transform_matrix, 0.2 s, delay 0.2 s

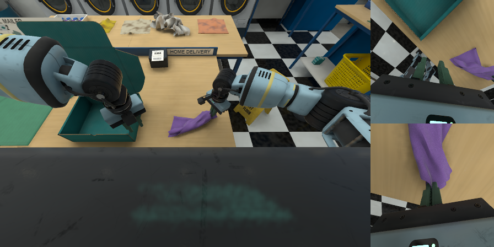R 494 -143 34, 1 1 -100, 83 55 1, 3. L 353 186 156, -1 1 -100, 59 -81 -1, 30. Base. Head 0 60. Camera 131 0 560, 50 0 -87, 0 -100 0
right matrix: -0.551 0.835 0.005 0.494 0.835 0.550 0.012 -0.143 0.007 0.011 -1.000 0.034; gripper: 0.003
left matrix: 0.809 0.587 -0.006 0.353 0.587 -0.809 0.012 0.186 0.002 -0.013 -1.000 0.156; gripper: 0.030
base: 0.000 0.000 0.000
head: -0.001 1.049

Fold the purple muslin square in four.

right matrix: -0.550 0.835 0.006 0.494 0.835 0.550 0.012 -0.143 0.007 0.012 -1.000 0.035
left matrix: 0.942 0.336 -0.002 0.373 0.336 -0.942 0.010 0.129 0.001 -0.010 -1.000 0.132; gripper: 0.034
